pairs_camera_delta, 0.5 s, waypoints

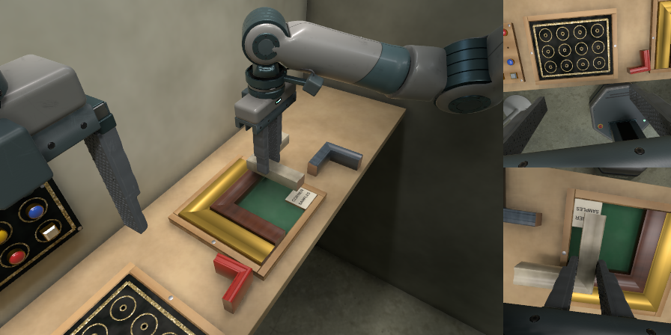R 35 -12 702, 5 74 67, -59 57 -57, 29. L -152 90 289, 5 74 67, 54 -59 61, 128. Base. Camera 553, -5 -74 -67

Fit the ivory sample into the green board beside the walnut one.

R: position x=-23 y=+62 z=-41 rotation rx=-0.3 ry=+0.2 rz=+0.5 grip=-29 | L: position x=+0 y=+0 z=+0 rotation rx=+0.0 ry=-0.1 rz=+0.0 | base forward=+0 left=+0 turn_left=+0.0
